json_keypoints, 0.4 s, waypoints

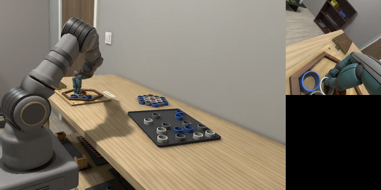R 365 395 27, -4 4 -100, -10 99 5, 0, tips 13 32 105, 18 42 106, 3 44 105. Base. Camera -71 -665 374, 60 75 -28, 79 -60 10
{"arm": {"points": [369.9, 389.6, 146.4, 366.4, 384.8, 26.1, 364.3, 404.7, 27.1], "thumb": [12.6, 31.9, 104.8], "index": [17.9, 42.3, 105.5], "middle": [3.3, 43.6, 105.4]}, "base": [0.0, 0.0, 0.000]}

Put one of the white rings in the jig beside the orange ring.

{"arm": {"points": [370.1, 389.5, 146.2, 367.2, 378.4, 25.7, 363.9, 410.9, 27.2], "thumb": [12.5, 24.9, 104.8], "index": [17.9, 53.1, 105.8], "middle": [3.3, 50.8, 105.4]}, "base": [0.0, 0.1, 0.000]}
